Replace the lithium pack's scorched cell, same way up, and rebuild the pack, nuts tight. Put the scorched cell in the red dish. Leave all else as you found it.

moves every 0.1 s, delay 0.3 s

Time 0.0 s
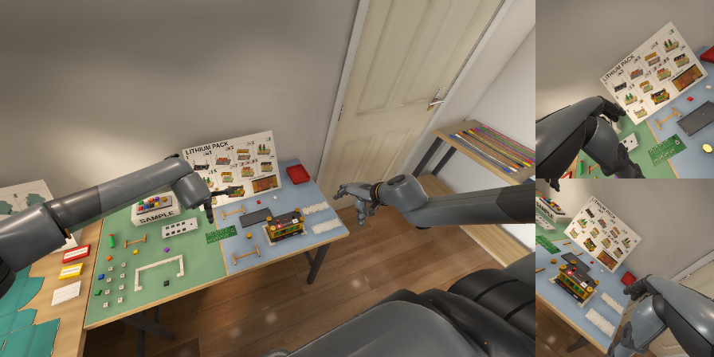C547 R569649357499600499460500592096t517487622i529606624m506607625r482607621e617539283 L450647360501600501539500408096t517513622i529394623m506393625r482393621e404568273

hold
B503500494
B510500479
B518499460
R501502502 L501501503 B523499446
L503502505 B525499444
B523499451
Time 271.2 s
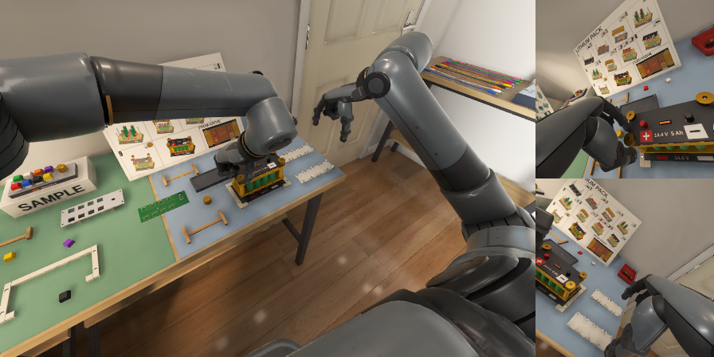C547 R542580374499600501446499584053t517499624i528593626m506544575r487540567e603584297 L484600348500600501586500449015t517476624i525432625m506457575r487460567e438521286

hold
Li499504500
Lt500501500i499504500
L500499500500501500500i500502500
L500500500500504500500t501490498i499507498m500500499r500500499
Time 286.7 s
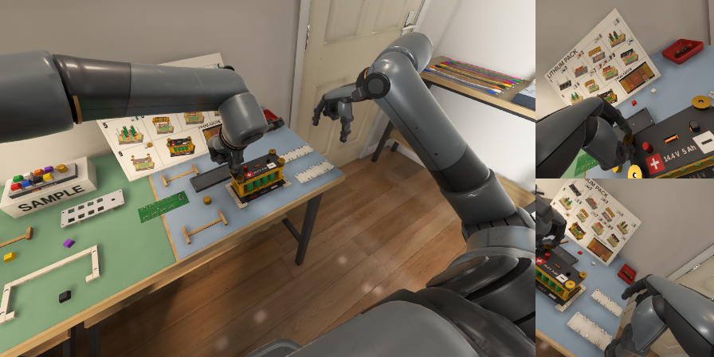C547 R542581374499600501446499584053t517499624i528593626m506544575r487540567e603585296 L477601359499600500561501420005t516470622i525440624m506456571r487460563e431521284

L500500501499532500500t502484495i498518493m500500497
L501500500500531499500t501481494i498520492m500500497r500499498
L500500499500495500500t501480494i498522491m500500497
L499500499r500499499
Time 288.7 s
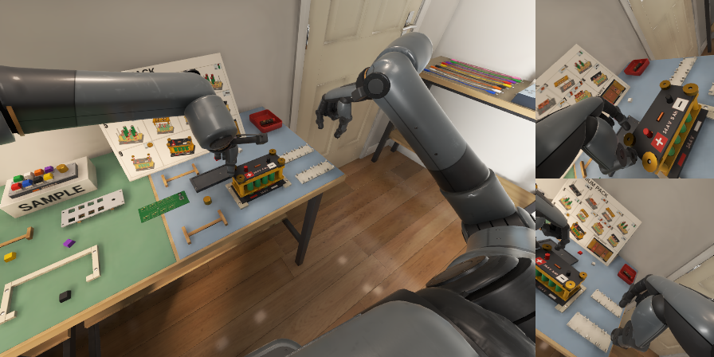C547 R542581374499600501446499584024t517518624i526573625m506544575r487540567e603585296 L477600359499600500516500401018t516478623i526430624m506457569r487460562e417522279

Rt499500500i500501500m500501500r500501500
Rt500503500i500497500r500501500 Lm500500501
Rt500500501i500503501m500500501r500500501
Rt500501500 L500498500
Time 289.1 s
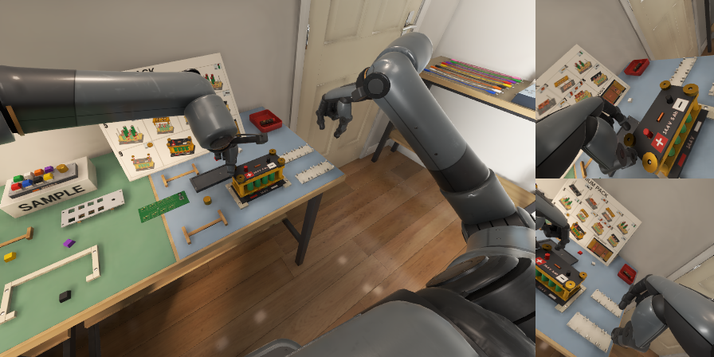C547 R542581374499600501446499584017t517522623i525567624m506544574r487540566e603585296 L477600359499600500516500401018t516478623i526430625m506457574r487460566e417522279

Ri500502500 L499490499
R498500500 L496482496500499500500
R486503500500497500500 L488481486500498500500
R472505501500494500500 L478483476500498500500
R465506501500493500500 L470485469500497500500
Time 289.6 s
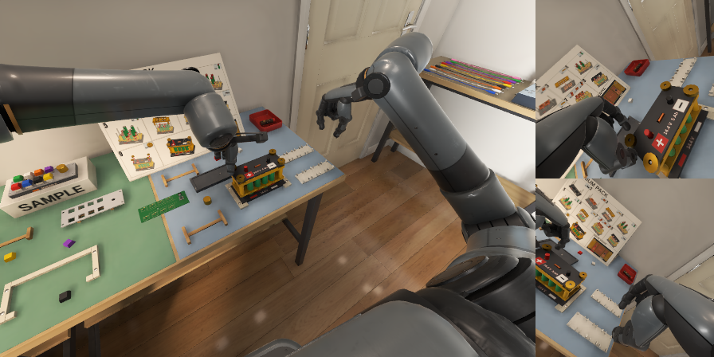C547 R542581374499600501446499584018t517523624i526570625m506544575r487540567e603584296 L477599359499600500516500401018t516478623i526430625m506457575r487460566e417521279

R464507501500493500500 L466485466500496499500
R465507501501494500500 L466485464500496500500
R466507502501494500500 L466485464499496500500
R466507501500493500500 L468486466499497500500e475490460
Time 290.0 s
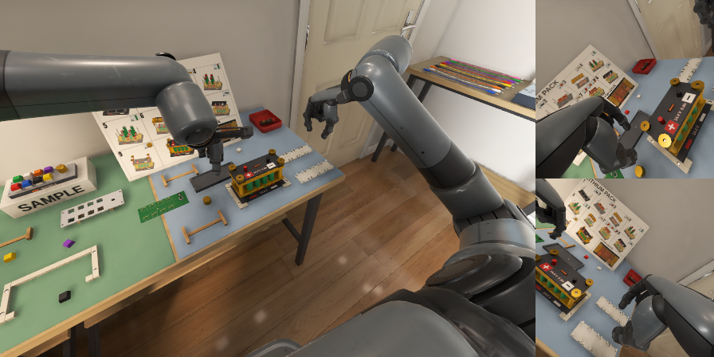C547 R533583375499600500440499580018t517523623i526570625m506544575r487540567e600584301 L468591350499600500519501402018t516478623i526430625m506457575r487460566e408515270

R465508501500493500500 L471487469499497500500
R466509501500493500500 L477490475
R469512501500494501500 L483493482499498500500
R480516502501496501500 L491497491
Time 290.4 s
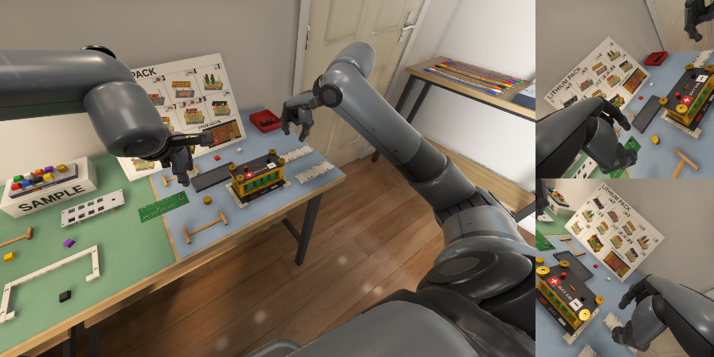C547 R518586375500600500433499574018t517523623i526570625m506544575r487540567e594584307 L454585335499600501525501403018t516478623i526430625m506457575r487460566e396511254

R491518501
R498513500500499500500 L501500500
R500506500
hold
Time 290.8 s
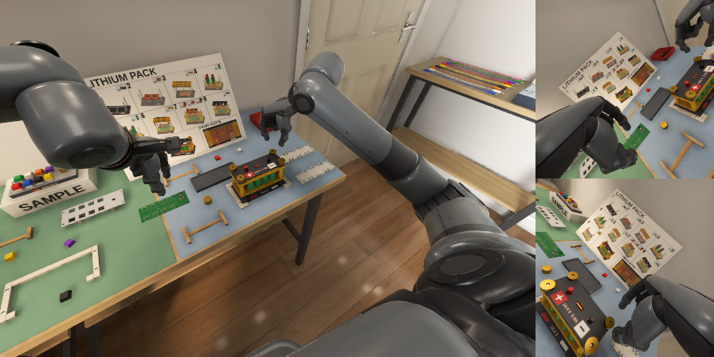C547 R505591376500600501426499568018t517523623i526570625m506544575r487540567e588585312 L446581327500600501528501404018t516478623i526430625m506457575r487460566e391510243

hold
hold
hold
hold
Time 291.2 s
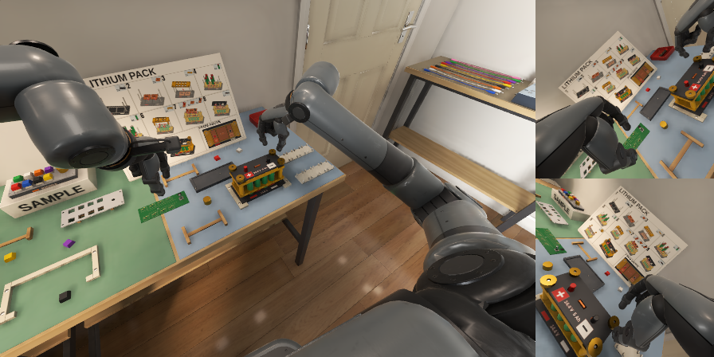C547 R504595376500600501426499567018t517523623i526570625m506544575r487540567e587586311 L446581327499600500527500404018t516478623i526430625m506457575r487460566e390510243

R500505499
R500511499500501500500
R501512499
R501511499
hold
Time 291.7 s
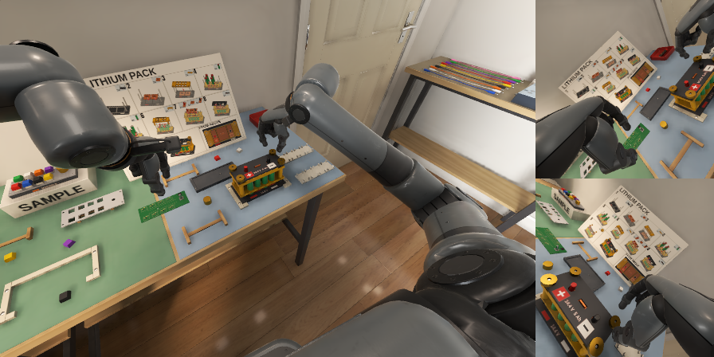C547 R504596376499600501426499567018t517523623i526570625m506544575r487540567e588587311 L446581327499600500527500404018t516478623i526430625m506457575r487460566e390510243

R500502500
hold
R500500500
Rt500503500i500498500
